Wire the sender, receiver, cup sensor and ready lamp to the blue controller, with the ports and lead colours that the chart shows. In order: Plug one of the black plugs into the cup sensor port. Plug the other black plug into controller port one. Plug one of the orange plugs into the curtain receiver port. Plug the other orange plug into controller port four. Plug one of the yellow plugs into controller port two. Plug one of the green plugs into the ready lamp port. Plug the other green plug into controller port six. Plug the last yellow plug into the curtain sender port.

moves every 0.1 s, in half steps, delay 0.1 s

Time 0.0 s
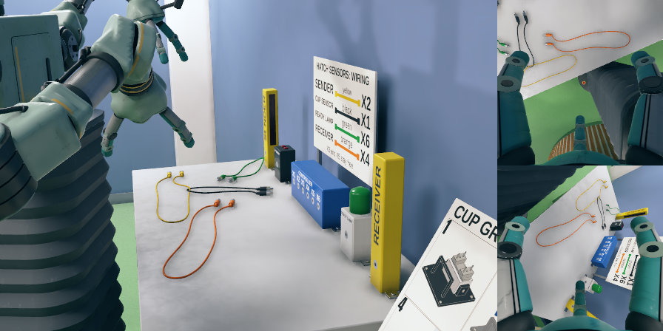C516 R452551502493563578580457542142t500418647i571541647m429541647e425542400 L445532593524596489531481407142t500582647i571459647m429459647e395476661

R498498500 L498498500
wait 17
Rt500501500i499500500m501500500 Lt500499500i499501500m501501500
R498498498t500509500i492496500m508496500 Lt500491500i492505500m508505500
Rt500512500i490494500m510494500 L498498502t500488500i490506500m510506500
Rt500511500i491494500m509494500 Lt500489500i490505500m510505500
Rt500508499i491495499m509495499 Lt500492500i490505500m510505500
Rt500506500i491495500m509495500 Lt500494500i490505500m510505500
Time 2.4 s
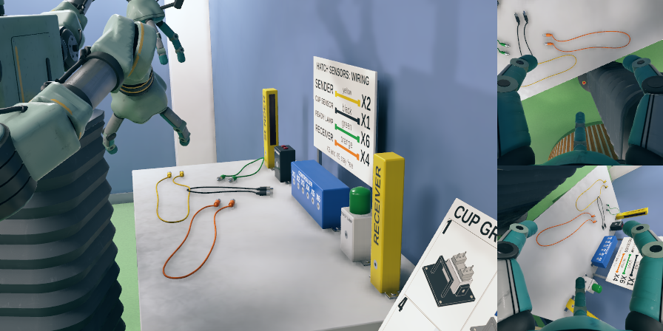C516 R452551502493563578580457542125t500430647i561535647m439535647e425542400 L445532593524596489531481407125t500571647i561465647m439465647e395476661

Rt500505500i491495500m509495500 Lt500495500i490506500m510506500
Rt500506500i490494500m510494500 Lt500495500i491506500m509506500
Rt500507500i490494500m510494500 Lt500493500i490506500m510506500
Rt500508500i490494500m510494500 Lt500492500i490506500m510506500
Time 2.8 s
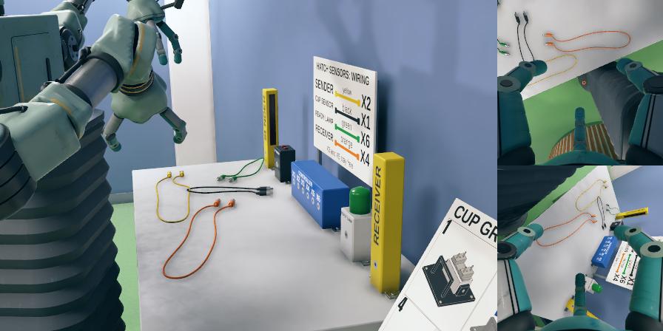C516 R452551502493563578580457542100t500438647i549528647m451528647e425542400 L445532594524596489531481407100t500562647i548472647m452472647e395476661

Rt500508500i490494498m510494498 Lt500491499i490506498m510506498
R496496498t500508500i490494494m510494494 L496496498t500491500i490506494m510506494
Rt500508500i490494490m510494490 Lt500492500i490506490m510506490
Rt500508500i489494488m511494488 Lt500492500i489506488m511506488
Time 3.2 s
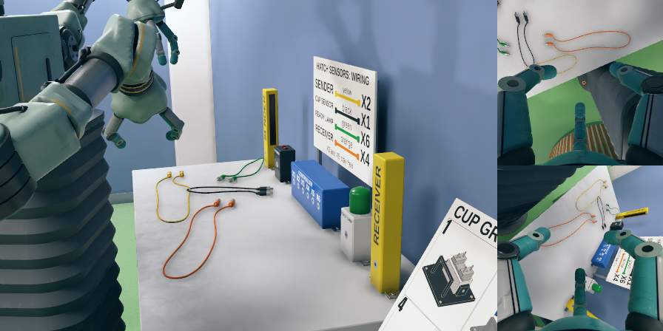C516 R452551502493563578580457542074t500448647i536521643m464521643e425542399 L445532593524596489531481407073t500551647i535480643m465480643e395476661

R496496500t500512494i490494491m510494491 L496496500t500489494i490506491m510506491
Rt500512491i491495495m509495495 Lt500488490i491505495m509505495
Rt500511489i497498499m503498499 Lt500488488i498501498m502501498
Rt500512491i497498500m503498500 Lt500488491i497502500m503502500
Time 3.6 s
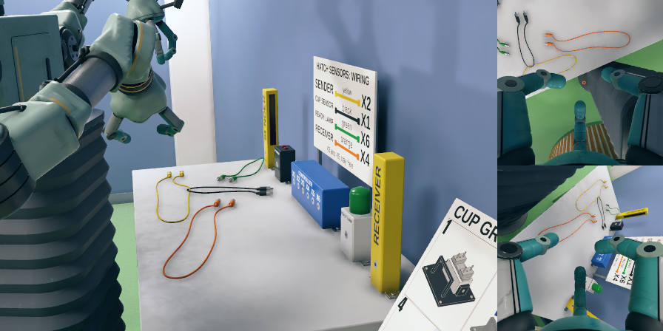C516 R452551502493563578580457542046t500462640i524514633m476514633e425541399 L444532593524596489531482407045t500538639i524486633m476486633e395476661

Rt500509494i498499500m502499500 Lt500491495
Rt500507497 Lt500493498i498501500m502501500
Rt500498503i496498498m504498498 Lt500503503i496502498m504502498
R498506500t500493503i499500500m501500500e502510502 L496506500t500506502i499500500m501500500e502506498
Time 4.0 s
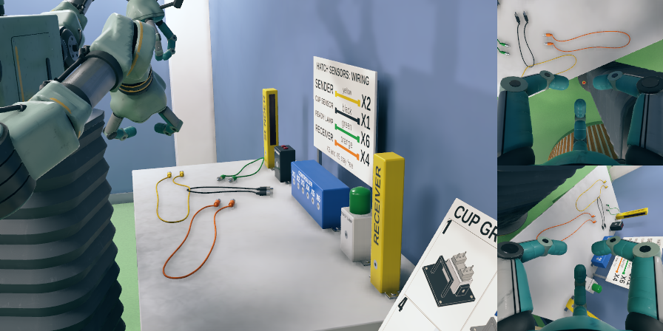C516 R452551502493563578580457542036t500473633i522513633m478513633e425541399 L444532593524596489531481407036t500527633i522487633m478487633e395476661

R498520500t500499499e502524502 L496520500t500500499e502522498
R498542500t500505497i501501501m499501501e500544500 L496540500t500495498i501499501m499499501e504540498
R498558500e498558500 L498558500t500494498e506554500
R498562500i501500500m499500500e498562500 L498562500i501500500m499500500e506558500
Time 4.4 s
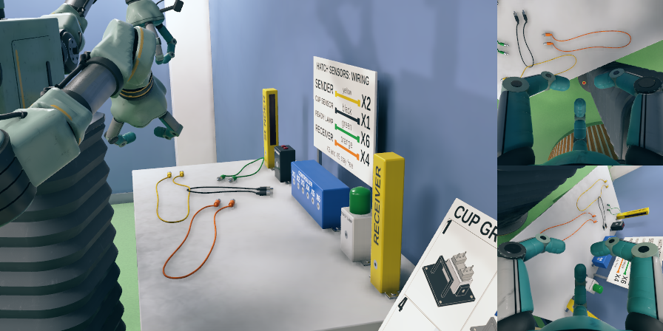C516 R452555502493563578580457542035t500472633i521513633m479513633e424547399 L444536593524596489531481407035t500527633i521488633m479488633e395481661

R498558500t500502500e500560500 L498558500e504556500
R496554500e500556500 L498554500e502554498
R496552500e500556500 L496552500e502554498
R496546498e502552500 L496546500e500550498
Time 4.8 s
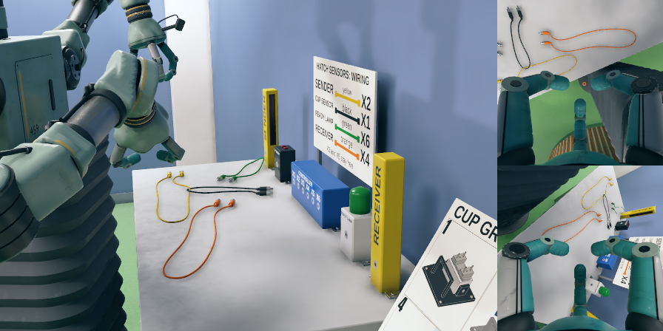C516 R452566502493563578580457542034t500475633i522512633m478512633e424557399 L444547593524596489531481407034t500525632i522488633m478488633e396491661

R498532498e506542502 L496532500e498540496
L498514500e498522496
R498502500 Le500508496
hold
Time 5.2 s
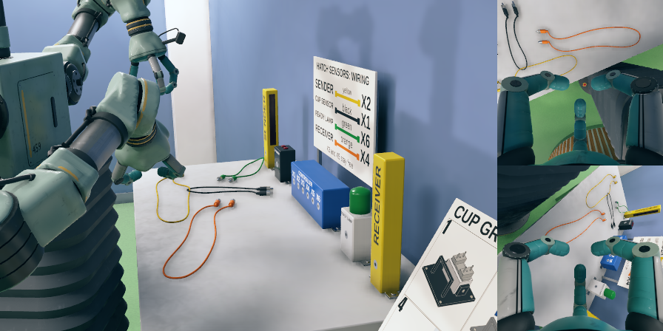C516 R452571502493563578580457542034t500475633i522512633m478512633e425562399 L444552594524596489531481407034t500525632i522488633m478488633e395496661

hold
hold
B501500504
B504499517
B508498536
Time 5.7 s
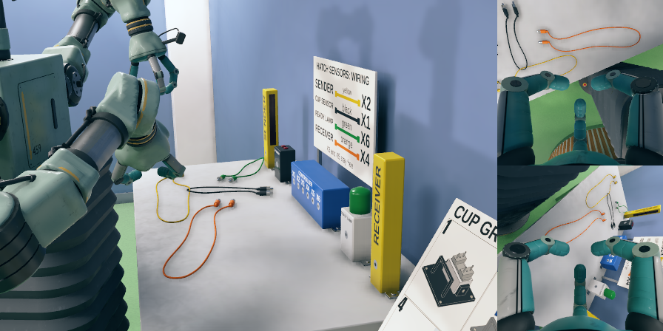C516 R452571502493563578580457542034t500475633i522512633m478512633e427562400 L444552594524596489531482407034t500525632i522488633m478488633e393496661

B511497554
B514497564
B515497567
B514498563
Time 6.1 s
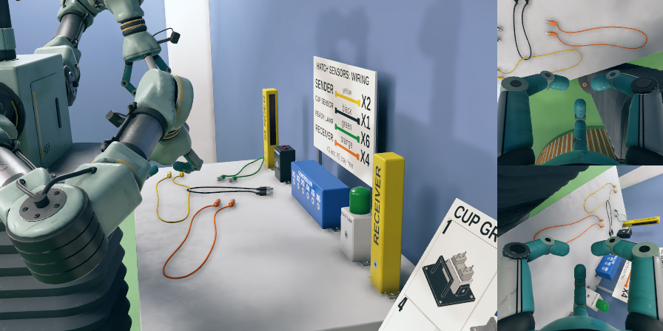C516 R460571513481563576573457554034t500475633i522512633m478512633e453562410 L438552603525597493545482413034t500525632i522488633m478488633e377496661

L496498500 B511498553
B508498537
B504499518
hold
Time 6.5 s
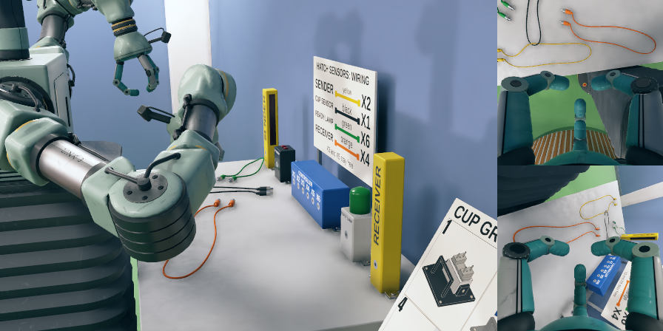C516 R465571524471563572565457563034t500475633i522512633m478512633e469562419 L432552610526596496556481419034t500525632i522488633m478488633e365496660

hold
hold
hold
hold
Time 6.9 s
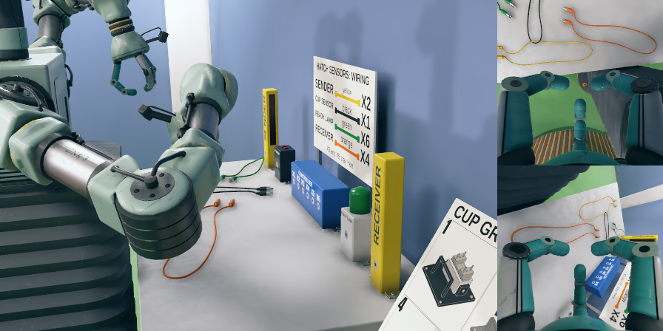C516 R465571524472563572565457563034t500475633i522512633m478512633e469562419 L432552610526596496556481419034t500525632i522488633m478488633e365496661

hold
L500496502498498500500
L502494506496494498500
L507492513492488497500
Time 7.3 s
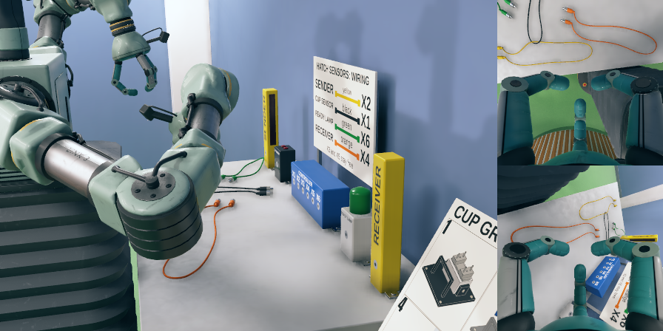C516 R465571524471563572565457563034t500475633i522512633m478512633e469562419 L432552610526596496557481420034t500525632i522488633m478488633e365496661

L513492519488482495500e489520509
L518492527484476495500e487528513
L522490534480472495500e485536517
L525490542474466494500e485546519
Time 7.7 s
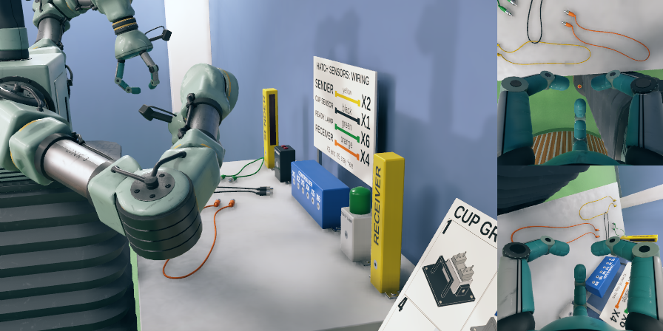C516 R465571524471563572565457563034t500475633i522512633m478512633e469562419 L435551614529595492564474428034t500525632i522488633m478488633e363501663

L529492550470462494500e483552521
L532498558468458496500e484560523
L534504564466454496500e488570525
L537512571462452499500e494576526
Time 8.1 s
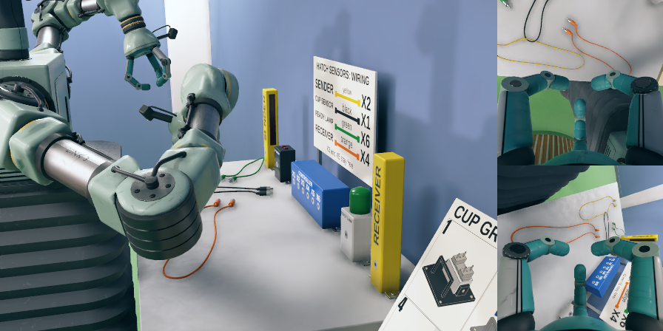C516 R465571524471563573565457563034t500475633i522512633m478512633e469562419 L440550622534592482577462449034t500525632i522488633m478488633e360511667

L541522575460450501500e498582526
L543532579458450503500e504586524
L545546577455450507500e514590523
L549558574455450511500e525594522
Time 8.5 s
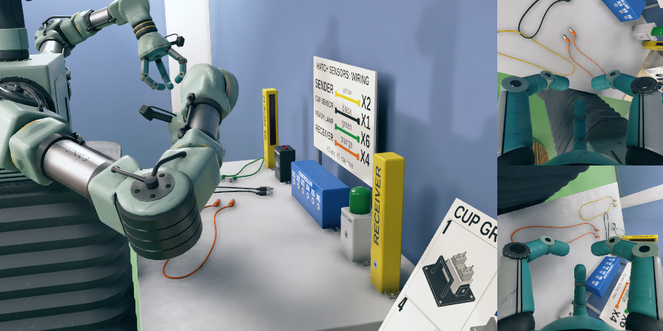C516 R465571524471563572565457563034t500475633i522512633m478512633e469562419 L448554634540587471587454483034t500525632i522488633m478488633e361526671

L553574568455452515500e537592521
L558586560455454519500e549594515
Re502498502 L563598548456456523500e561594512
L566606535460460529500e574594509
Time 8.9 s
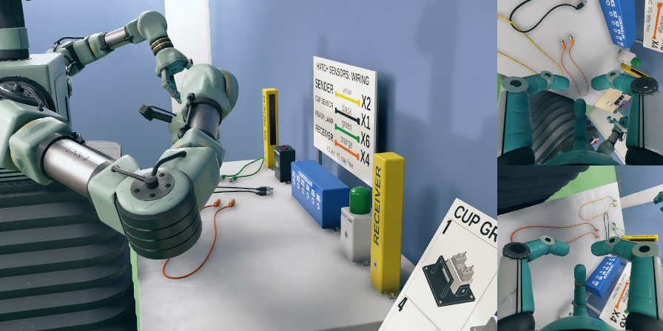C516 R465571525471563572565457563034t500475633i522512633m478512633e469562419 L458566645542581459591463519034t500525632i522488633m478488633e367541674

L571612521464462532500e584586504
L574614507469466536500e596576499
L577614495473470538500e605566493
L575612485479474539500e609554487
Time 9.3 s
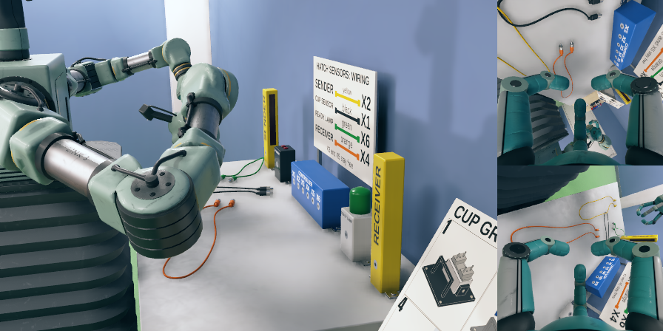C516 R465571525472563572565457563034t500475633i522512633m478512633e469562419 L470585649536579450589487544034t500525632i522488633m478488633e382554674

L576606479485476539500e612544482
L572600475493478540500e612530478
L568592475499480540500e614522472
L562582476507482539500e612508470
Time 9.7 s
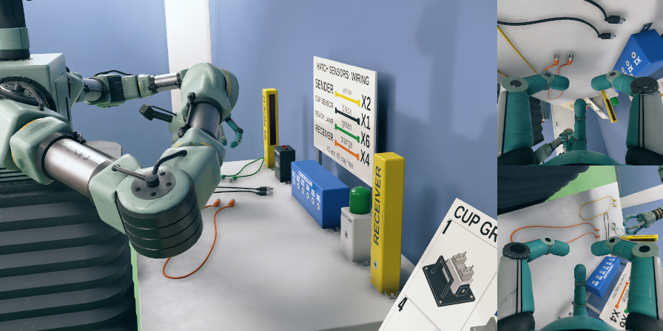C516 R465571525472563572565457563034t500475633i522512633m478512633e469562418 L482603646524582447582512555034t500525632i522488633m478488633e400560670

L558568480512482537500e611500465
L553556484518484533500e603486465
L549544491522484532500e599484461
L544532497524484528500e589474462
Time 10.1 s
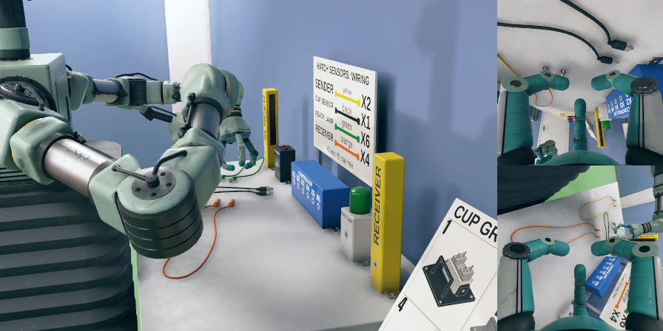C516 R465571524471563572565457563034t500475633i522512633m478512633e469562418 L491616643510588454573525564034t500525632i522488633m478488633e416559665

L542522505526484524500e587474460
L537512511527486520500e577470461
L533504516527488516500e569470463
L529496518525488514500e561470464
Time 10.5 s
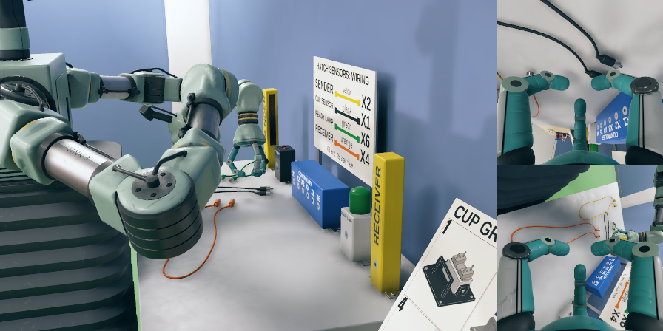C516 R465571524471563572565457563034t500475633i522512633m478512633e469561418 L498620644501595468563524574034t500525632i522488633m478488633e429554659

L525492520523488510500e548472469
L521488517522490507500e546476471
L517488515518492505500e538480475
L513488513514494505500
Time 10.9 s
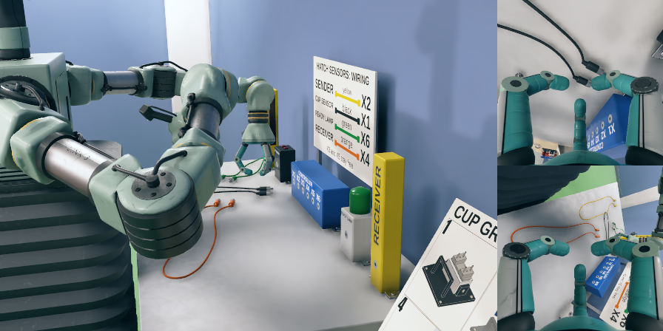C516 R465571524471563572565457563034t500475633i522512633m478512633e468561418 L503619648497598481557518580034t500525632i522488633m478488633e435550655

L507490509510496503500
hold
hold
hold
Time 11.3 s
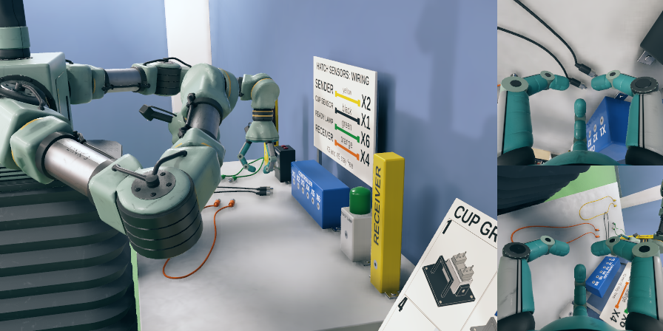C516 R465571524471563572565457563034t500475633i522512633m478512633e468561418 L504618650496599486555514582034t500525632i522488633m478488633e437548653

L490510499i499500500m501500500
L484524499502498500500t500499500
L476542500
L476548498
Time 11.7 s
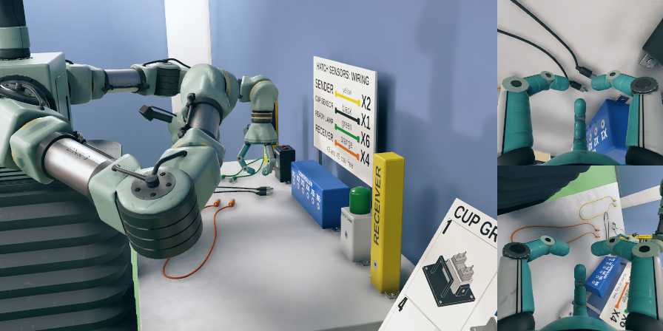C516 R465571524471563572565457563034t500475633i522512633m478512633e468561418 L503622650496599487554514583033t500525632i521488633m479488633e436550654

L480550501500498500500
L486544499
L492538499
L496530498
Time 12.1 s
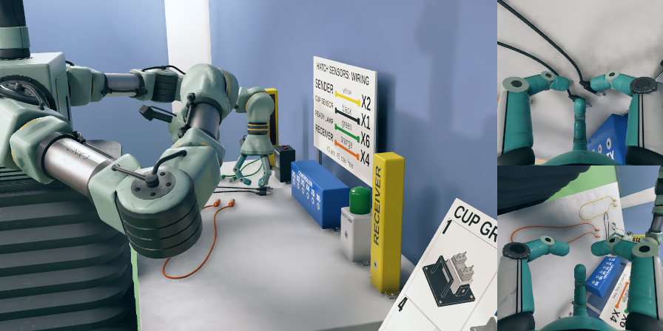C516 R465571524471563572565457563034t500475633i522512633m478512633e468561418 L500630650495599487554514583033t500524632i521488633m479488633e434554655

L496520498
L496512498
L496506500
Lm499500500
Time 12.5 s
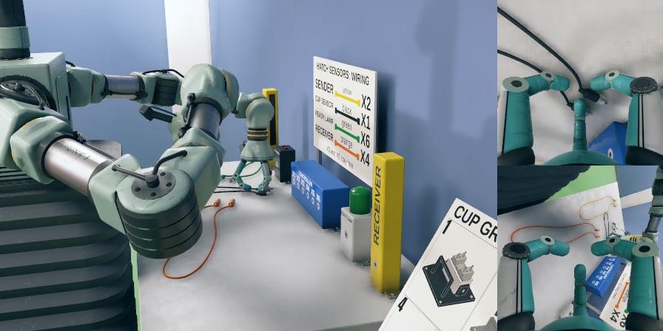C516 R465571524471563573565457563034t500475633i522512633m478512633e468561418 L500633650496599486554514583032t500524632i521488633m479488632e434556654

hold
hold
L496500498502500500500t500493501i493504500m507504501
L496498498506500500500t500489501i490506500m509506501
L496498498510500501500t500489501i490506500m510506501
